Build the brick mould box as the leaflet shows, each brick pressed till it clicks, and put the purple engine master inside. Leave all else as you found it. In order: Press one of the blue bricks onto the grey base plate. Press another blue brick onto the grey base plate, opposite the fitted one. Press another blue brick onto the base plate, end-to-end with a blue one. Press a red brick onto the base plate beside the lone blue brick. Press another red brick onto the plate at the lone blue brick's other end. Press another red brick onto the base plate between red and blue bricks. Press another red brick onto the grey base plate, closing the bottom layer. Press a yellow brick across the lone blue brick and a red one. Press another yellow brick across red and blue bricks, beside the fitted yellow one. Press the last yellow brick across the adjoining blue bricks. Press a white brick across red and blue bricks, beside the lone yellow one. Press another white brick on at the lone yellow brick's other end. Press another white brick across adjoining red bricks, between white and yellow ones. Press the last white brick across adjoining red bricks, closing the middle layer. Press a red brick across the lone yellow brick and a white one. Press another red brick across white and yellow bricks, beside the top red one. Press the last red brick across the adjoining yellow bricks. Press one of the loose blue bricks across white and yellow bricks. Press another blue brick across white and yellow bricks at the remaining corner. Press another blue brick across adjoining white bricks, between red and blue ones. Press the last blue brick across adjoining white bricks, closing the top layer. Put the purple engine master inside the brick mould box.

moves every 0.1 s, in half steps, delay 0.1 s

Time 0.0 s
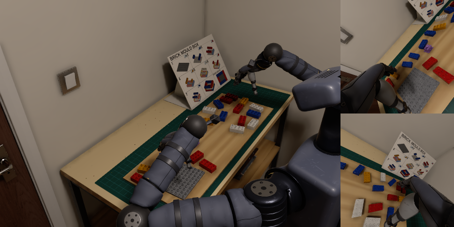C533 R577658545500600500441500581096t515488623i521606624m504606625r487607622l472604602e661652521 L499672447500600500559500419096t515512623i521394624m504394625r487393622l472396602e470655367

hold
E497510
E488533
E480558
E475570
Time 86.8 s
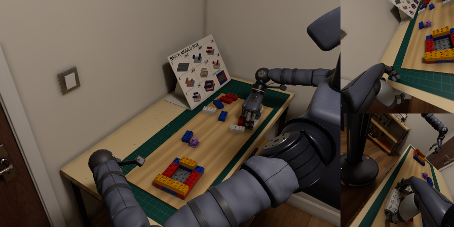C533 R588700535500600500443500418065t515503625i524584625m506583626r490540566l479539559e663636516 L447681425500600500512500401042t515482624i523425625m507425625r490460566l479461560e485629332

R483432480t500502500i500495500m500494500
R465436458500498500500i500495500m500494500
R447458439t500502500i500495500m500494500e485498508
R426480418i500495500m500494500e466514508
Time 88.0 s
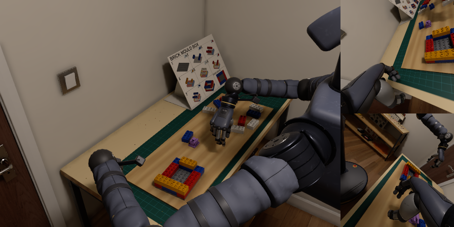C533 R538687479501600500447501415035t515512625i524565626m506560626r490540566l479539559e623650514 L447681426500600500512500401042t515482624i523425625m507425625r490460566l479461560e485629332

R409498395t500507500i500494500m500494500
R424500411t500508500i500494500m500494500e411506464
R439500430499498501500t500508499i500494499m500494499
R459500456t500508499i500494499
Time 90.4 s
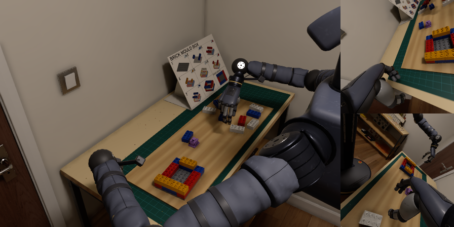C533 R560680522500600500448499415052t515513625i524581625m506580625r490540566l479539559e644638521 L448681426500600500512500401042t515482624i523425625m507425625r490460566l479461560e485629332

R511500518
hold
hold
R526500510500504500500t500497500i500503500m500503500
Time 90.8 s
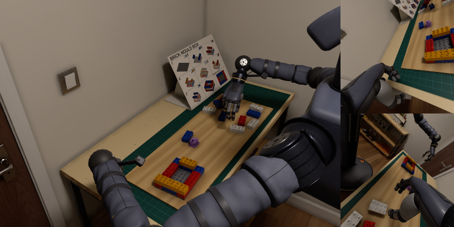C533 R563680525500600500448500415052t515513625i524581625m506580625r490540566l479539559e645637521 L447681425500600500512500401042t515482624i523425625m507425625r490460566l479461560e485629332

R557506524500506500500t500489500i500511500m500511500
R586532536500510500500t500487500i500513500m500513500
R600558541500512500500m500510500
R592566538500512500500
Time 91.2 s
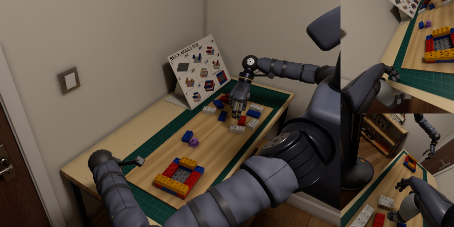C533 R576684531500600500443500418074t515502625i524592625m506592625r490540566l479539559e659635518 L447681425500600500512500401042t515482624i523425625m507425625r490460566l479461560e485629332

R568558529500510500500
R536534516
hold
hold
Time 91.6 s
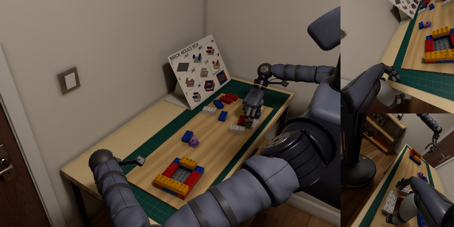C533 R589694536500600500438500421079t515499625i524594625m506594625r490540566l479539559e666634516 L448681426500600500512500401042t515482624i523425625m507425625r490460566l479461560e485629332

hold
R500516500t500503500i500495500m500496500
R500532500t500504500i500494500m500495500
R499530499i500494500m500495500
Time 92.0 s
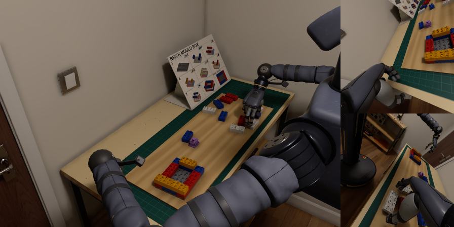C533 R589698536500600500439500421074t515502625i524590625m506591625r490540566l479539559e665635516 L448681425500600500512500401042t515482624i523425625m507425625r490460566l479461560e485629332

R500516500t500504500i500494500m500495500
Rt500504500i500494500m500495500
Rt500504500i500494500m500495500
Rt500504500i500495500m500495500
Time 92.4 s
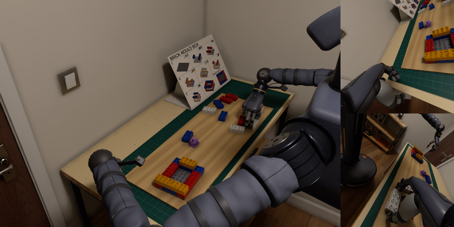C533 R589700536500600500439500421064t515506625i524584625m506586625r490540566l479539559e664636516 L447681425500600500512500401042t515482624i523425625m507425625r490460566l479461560e485629332

R499494499t500499500i500499500m500495500
R492464491m500495500
R480434480t500506500i499497500m500498499
R464436460500498500500t501521499i499491500m500494499r500501498l500501498e496482510
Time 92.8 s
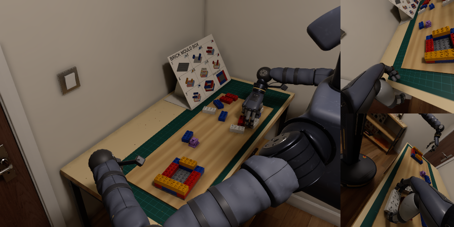C533 R586692534500600500439500421062t515505625i524582625m506581625r490540566l479539559e665634516 L447681426500600500512500401042t515482624i523425625m507425625r490460566l479461560e485629332

R447458439t502533495i499485498m500488497r500500497l501500497
R429480418499496499500t502533495i499484498m500486497l501500497
R413494402t502533494i498482497m499483496r500500497l501501497
R401500391500496500500i498481497m499483496r500500497l501500498
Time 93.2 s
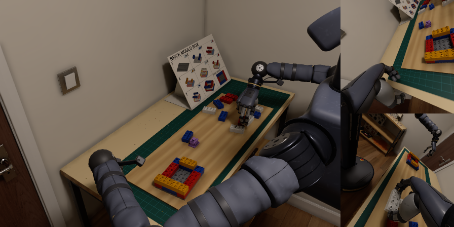C533 R572687517501600500441500420058t515509625i524581625m506582625r491540562l479539556e658637518 L448681425500600500512500401042t515482624i523425625m507425625r490460566l479461560e485629332

R397500384500496503500l500500498
R397498381499496501500i499482497r500500497l500500498
R398500383500496500500e395536492
R397500384500494500500r499501497l500501498
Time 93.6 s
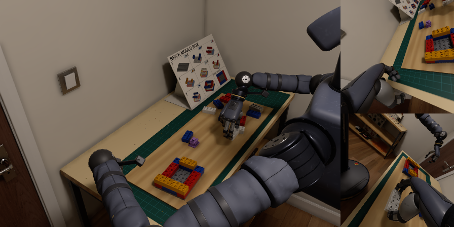C533 R552687495501600500443500418058t515508625i524581625m506581625r491540559l479540554e637647517 L447681425500600500512500401042t515482624i523425625m507425625r490460566l479461560e485629332

R397500384500494503500
R403500387500496503500
R409498395499496501500r500501499l500501499
R423498413
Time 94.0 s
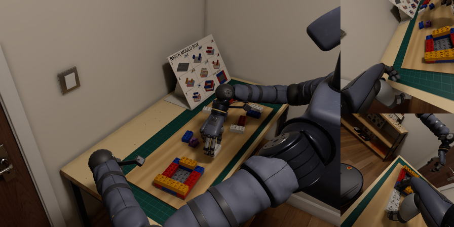C533 R530687470501600500446500416057t515508625i524581625m506581625r490541557l479541552e612652509 L447681425500600500512500401042t515482624i523425625m507425625r490460566l479461560e485629332

R439500430501498501500
R460500454r500502499
R477500474499498501500
R491500489
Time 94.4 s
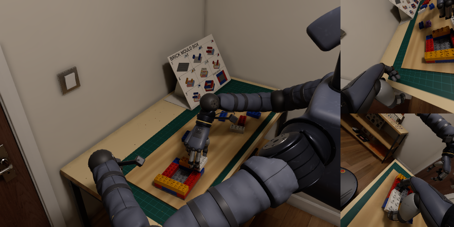C533 R518687456501600500448501415057t515508625i524581625m506581625r490542556l478541551e600653503 L447681425500600500512500401042t515482624i523425625m507425625r490460566l479461560e485629332

hold
R500500500
hold
hold
R499510499497502497500
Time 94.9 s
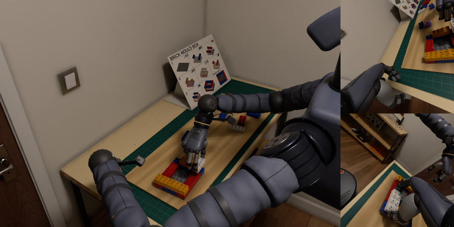C533 R517687455500600500448500415057t515508625i524581625m506581625r490543556l478541551e600653503 L447681425500600500512500401042t515482624i523425625m507425625r490460566l479461560e485629332

R496520499494504495500
R494522500
R496518502
R499516501
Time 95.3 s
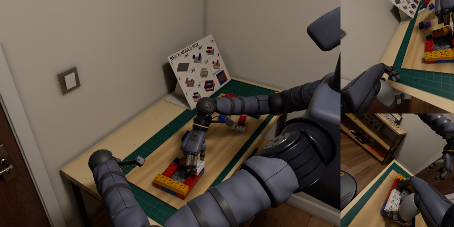C533 R516691455503600497446499416057t515508625i524581625m506581625r490543556l478541551e600655501 L447681425500600500512500401042t515482624i523425625m507425625r490460566l479461560e485629332

R501514501
R501508501
hold
hold
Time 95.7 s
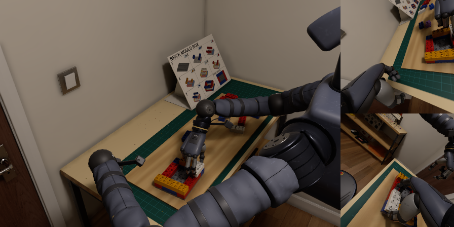C533 R516692455502600497447499415057t515508625i524581625m506581625r490543556l478541551e600655501 L447681425500600500512500401042t515482624i523425625m507425625r490460566l479461560e485629332

hold
R503504503
hold
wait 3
R499502501
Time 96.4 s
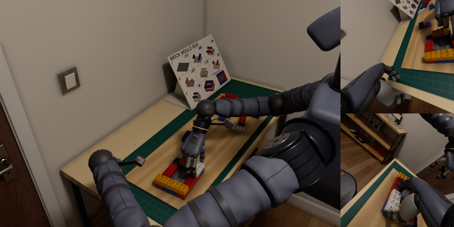C533 R516693455503600497447499416057t515508625i524581625m506581625r490543556l478541551e600655501 L448681425500600500512500401042t515482624i523425625m507425625r490460566l479461560e485629332

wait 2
R501514501
R501526501
R500534503
R500538503t501534494m500486497
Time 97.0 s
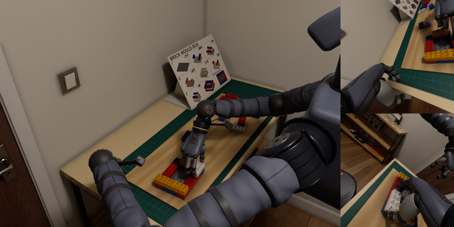C533 R516694455502600497446498416057t515508624i524580625m506580625r490543556l478541551e600656501 L448680425500600500512500401042t515482624i523425625m507425625r490460566l479461560e485629332

R500534503t502534494m500485497
R502534504
hold
hold
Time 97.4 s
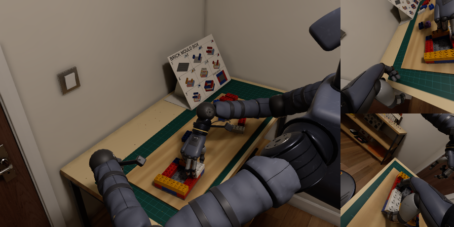C533 R516695455501600496446497416058t515507624i524579625m507579624r490543556l478541551e600656500 L448680425499600500512500401042t515482624i523425625m507425625r490460566l479461560e485629332

R502516504t501518499i499492500m500493499
R503502503t500501500i500500501m500500501
R503498503t500498500i500501500m500501500
R503496503501498499500t500497500i500502500m500502500
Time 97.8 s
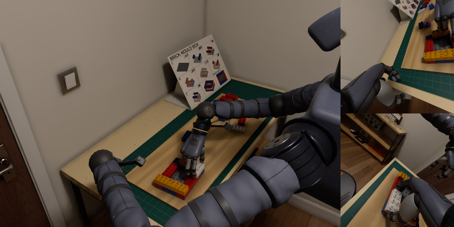C533 R516695455502600497447498416060t516505624i524581625m507581625r490543556l478541551e600656501 L447681425500600500512500401042t515482624i523425625m507425625r490460566l479461560e485630332

R503484503t500496500i500503500m500503500
R501468501t500494500i500510500m500509500r500499502l500499502
R505462507500504500500t500494500i500513500m500512500r500497503l500499504
R509464514500506500500t500497500i499509500r500498506l500499503
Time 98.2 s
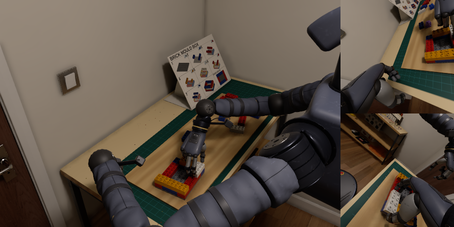C533 R517689456503600497446499416076t515499624i524591626m507590625r490542558l478541553e600654502 L447681425500600500512500401042t515482624i523425625m507425625r490460566l479461560e485629332

R506478511500504500500r500499504l501498503
R503492503t500501500l501498503
Rr500500502
Rr500500502
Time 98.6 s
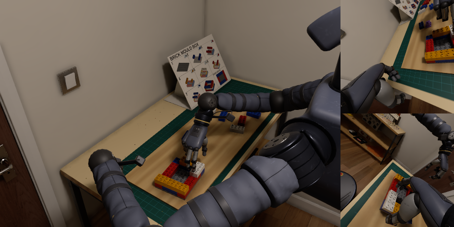C533 R517686457502600497445499417081t515498624i524594625m507594625r490540562l479539557e601653504 L447681425500600500512500401042t515482624i523425625m507425625r490460566l479461560e485629332

Rr500500502l500500502
Rr500500502e500518484
Rr500500502e499540462
Rr500500502l500501501e498548448
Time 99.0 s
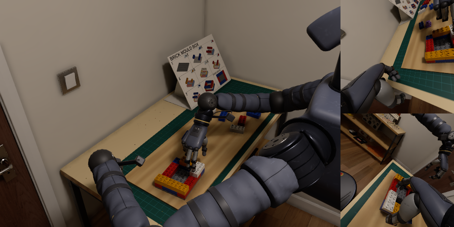C533 R517686457502600497445499417081t515499624i524594625m507594625r490540565l479538559e601657500 L447681426500600500512500401042t515482624i523425625m507425625r490460566l479461560e485629332

Re495546445
Re492544442
Re491540438
Re491530444
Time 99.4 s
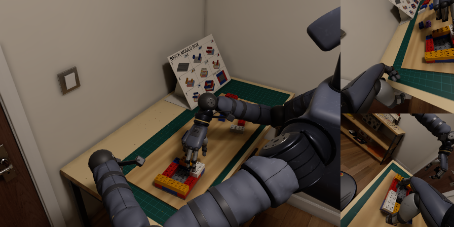C533 R517686457502600497445498417081t515499624i524594625m507594625r490540566l478539560e599667487 L447681425500600500512500401042t515482624i523425625m507425625r490460566l479461560e485630332

hold
hold
hold
R517498523500512500500e527498527
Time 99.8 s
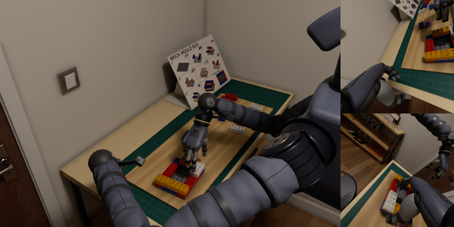C533 R517686457503600497445499417081t515499624i524594625m507594625r490540566l478539560e599669483 L447681425500600500512500401042t515482624i523425625m507425625r490460566l479461560e485629332

R535498547500522500500e554492556
R552498568500530500500e579492562
R563498583500538500500
R574500600501546501500
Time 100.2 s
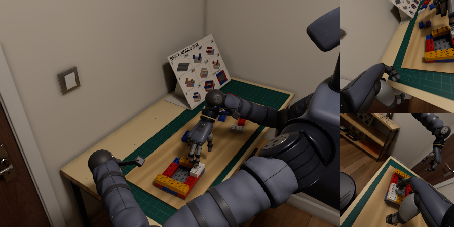C533 R526686469502600497430499428081t515499624i524594625m507595625r490540566l478539560e614668494 L447681425500600500512500401042t515482624i523425625m507425625r490460566l479461560e485629332

R583502611501552501500
R589500619500554500500
R591500624501556499500
R592500625501556499500e609484503
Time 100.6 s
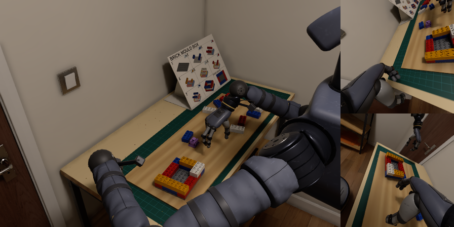C533 R544686494500600497408499461081t515499624i524594625m507595625r490540566l478539560e641667499 L447681425500600500512500401042t515482624i523425625m507425625r490460566l479461560e485629332

R592502625501556499500e600482495
R591502624501558499500e592478493
R591500624503558500500e579476492
R591500624504556498500e566478492
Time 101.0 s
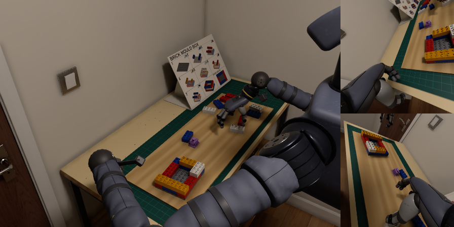C533 R567686524499600498400499509081t515499624i524594625m507595625r490540566l478539560e661662498 L447681425500600500512500401042t515482624i523425625m507425625r490460566l479461560e485629332

R591502624503556497500e550480491
R588502624501556499500e536484492
R586502620501554499500e525488496
R577502606501550499500
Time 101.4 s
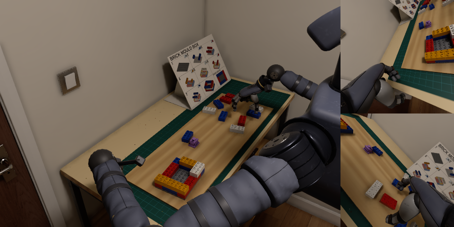C533 R584686548499600499410499544081t515499624i523594625m507595625r490540566l478539560e670658496 L447681425500600500512500401042t515482624i523425625m507425625r490460566l479461560e485629332

R566502591501542499500
R552506571501534499500
R540514554501526499500
R526536537500518497500
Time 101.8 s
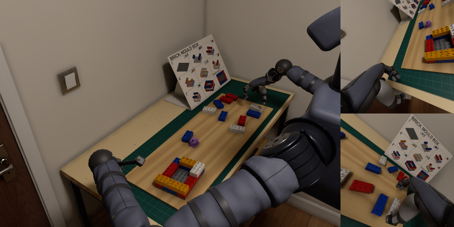C533 R598687568499600500428499570081t515499624i523594625m507595625r490540566l478539560e671657497 L447681425500600500512500401042t515482624i523425625m507425625r490460566l479461560e485629332

R515554522500510497500
R508540509501504499500
R503514503
hold
